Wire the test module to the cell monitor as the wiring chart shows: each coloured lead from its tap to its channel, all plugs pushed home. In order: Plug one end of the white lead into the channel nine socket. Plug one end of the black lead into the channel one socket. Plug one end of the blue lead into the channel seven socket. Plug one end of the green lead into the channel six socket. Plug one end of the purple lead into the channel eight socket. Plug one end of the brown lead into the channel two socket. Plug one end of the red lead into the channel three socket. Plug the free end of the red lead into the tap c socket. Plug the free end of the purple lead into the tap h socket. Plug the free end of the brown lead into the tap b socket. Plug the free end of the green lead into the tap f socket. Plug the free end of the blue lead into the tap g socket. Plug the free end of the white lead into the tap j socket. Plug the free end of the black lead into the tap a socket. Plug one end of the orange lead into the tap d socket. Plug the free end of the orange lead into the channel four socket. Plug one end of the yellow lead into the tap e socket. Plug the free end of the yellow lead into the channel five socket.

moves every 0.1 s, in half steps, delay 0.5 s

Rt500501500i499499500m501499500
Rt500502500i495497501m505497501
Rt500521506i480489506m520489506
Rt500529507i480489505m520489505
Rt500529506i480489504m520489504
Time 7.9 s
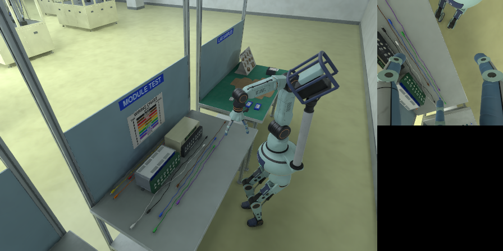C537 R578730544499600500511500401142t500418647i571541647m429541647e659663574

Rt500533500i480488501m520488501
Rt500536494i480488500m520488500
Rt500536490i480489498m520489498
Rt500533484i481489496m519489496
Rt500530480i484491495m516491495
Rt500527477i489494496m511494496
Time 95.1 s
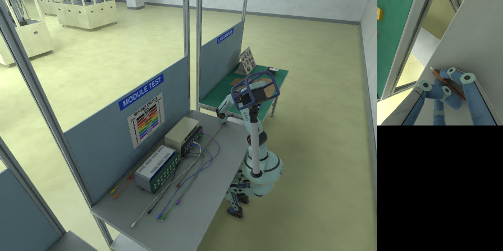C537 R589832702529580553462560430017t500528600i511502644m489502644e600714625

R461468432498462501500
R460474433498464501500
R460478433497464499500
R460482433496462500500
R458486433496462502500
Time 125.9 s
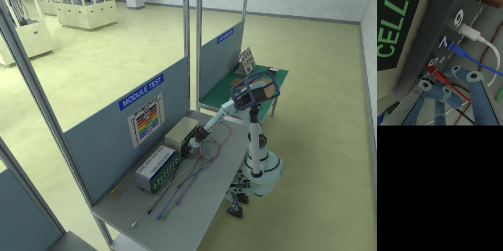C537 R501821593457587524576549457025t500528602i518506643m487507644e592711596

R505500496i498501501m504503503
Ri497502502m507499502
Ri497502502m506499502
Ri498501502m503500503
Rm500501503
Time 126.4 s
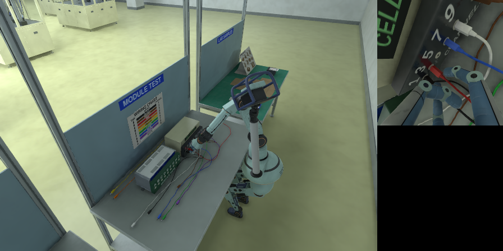C537 R505821590453584527573554458030t500528602i518506643m480506641e594710595

Ri491496500m508496500
Ri490495499m509496500
Rm508496500
Ri492495498
R498500501i488493495m507496498
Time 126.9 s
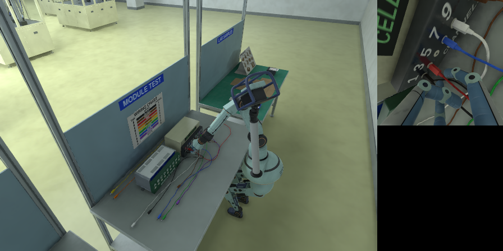C537 R505821590453584527573555458026t500528602i516508646m485508644e594710595

Ri487492494m510495496
Rt500500498i485491491m513494494
Ri484491489m516494492
Rm518494490
Ri483493489m518496489
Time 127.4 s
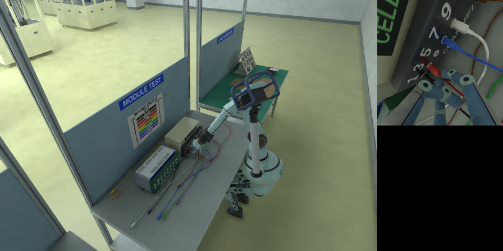C537 R506821590453584527573555458017t500528602i509505647m491505647e594710595

hold
hold
R492500506
R487498510
R483498512
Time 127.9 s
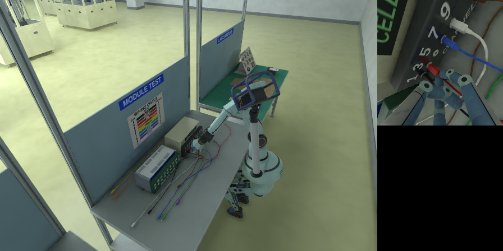C537 R506821590453584527573554458014t500528600i508503647m493502647e595710595

R481498511
R479498511
R481502512
R481504512i495496497m501495499
R484504509i493493495m502491498
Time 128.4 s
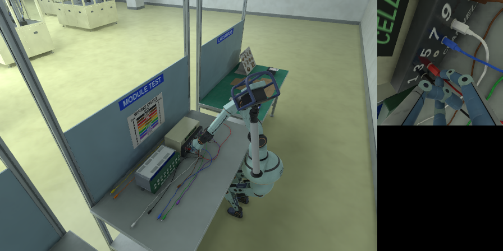C537 R505821590453584527573554458014t500528600i508503647m493503646e594710595

R495506504t500500501i491489493m503487497
R502506499i489484491m505483495
R500504500t500500501i490484491m507481493
Rt500500501i489487492m509484492
hold
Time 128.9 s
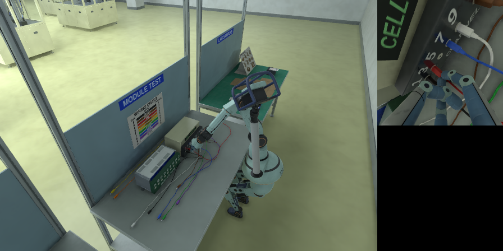C537 R504820591453584527573554458017t500528600i508508647m493508646e594710595

hold
Rt500500498i510506501m492505500
Ri508505500
Ri508504500
Ri510505500m491503499
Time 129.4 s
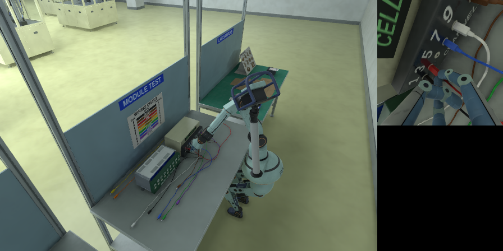C537 R505820591453584527573554458013t500528602i507499645m492499646e594710595

Rt500500501i505503501m494503500
R502500499i501503502m499503501
Rt500500502i497502502m503503502
Rm506504502
Ri498501500m503502501
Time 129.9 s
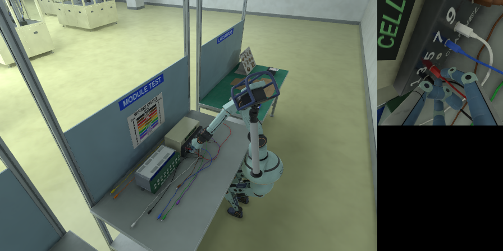C537 R504820591453584527573554458022t500528600i514503645m486503646e594710595

Rm501501500
hold
hold
Ri500501500
hold
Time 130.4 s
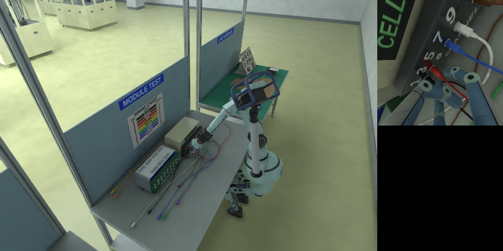C537 R504820591453584527573555458027t500529602i516507647m484507647e594710595

hold
R502500499
hold
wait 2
R507478495
R519458488
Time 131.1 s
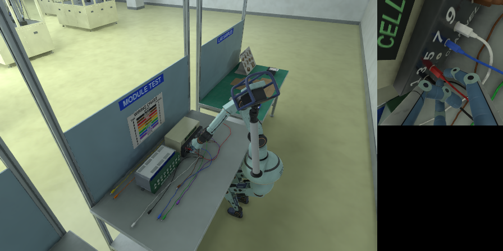C537 R504820591453584527573555458026t500528602i515509647m485508647e594710595

R538462477
R553478470
R551490471
R538496477
R523500488
hold
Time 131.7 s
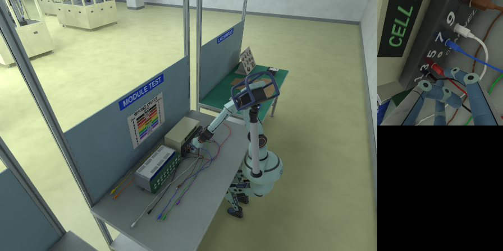C537 R506816590453584527572555458026t500528602i515509647m485508647e598708595

hold
hold
hold
B499502500
B499506500
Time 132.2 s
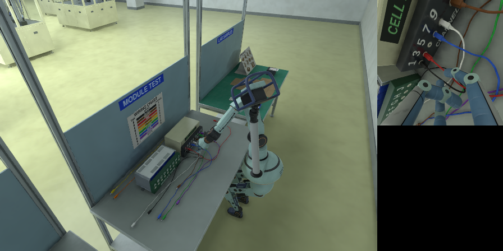C537 R517813584452584527572555458026t500529602i515509647m485508647e606705596

R499500498 B498511500
B497516500
B496519501
B496523501
B496526500
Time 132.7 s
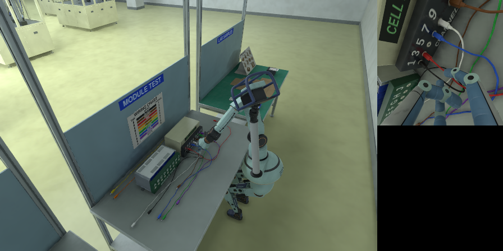C537 R517813583453584527573555458026t500529602i515509647m485508647e606705596

B495530500
B494532500
B494534501
B494536501
B493537500
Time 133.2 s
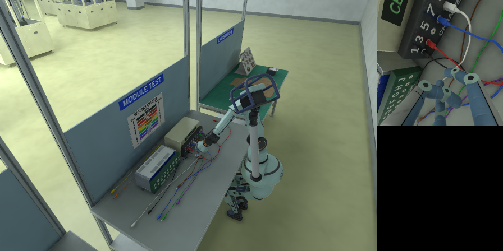C537 R514813574453584527573555458026t500528602i515509647m485508647e603705587

B493538500
B493538501
B494537501
B494536500
B494535500
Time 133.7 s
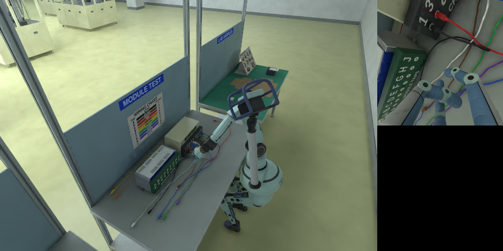C537 R507813556453584527573555458026t500528602i515509647m485508647e597705571

B494534500
B494531501
B495528501
B496524500
B496521500
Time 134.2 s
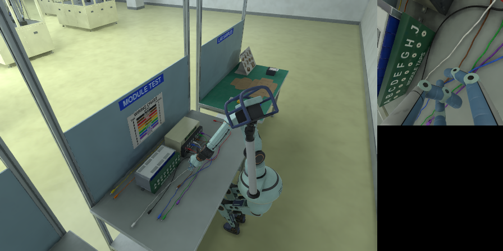C537 R500813537453584527573555458026t500529602i515509647m485508647e590705551

B497517500
B498513500
B499508500
B499504500
hold
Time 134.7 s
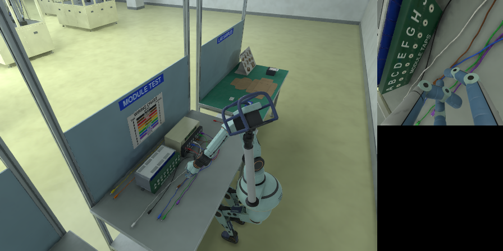C537 R495813522453584527573555459026t500529602i515509647m485508647e584705536

hold
hold
hold
hold
hold
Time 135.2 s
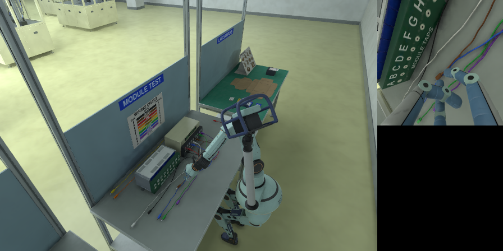C537 R493813517453584527573555459026t500528602i515509647m485508647e582705530

hold
R510500524
R520498550499500503500
R531496576498502505500
R538496592498504505500
R541496598499506507500
R541496600501508506500
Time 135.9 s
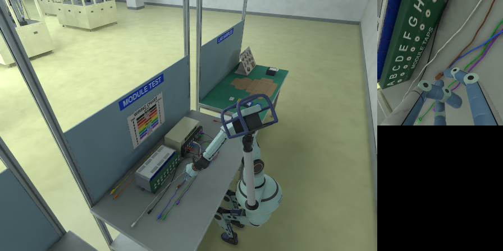C537 R493813517453584527573555459026t500528602i515509647m485508647e582705530

R542496602502508504500
R542498602502510504500
R541498600502512505500
R541496600502512504500
R542496602503512503500
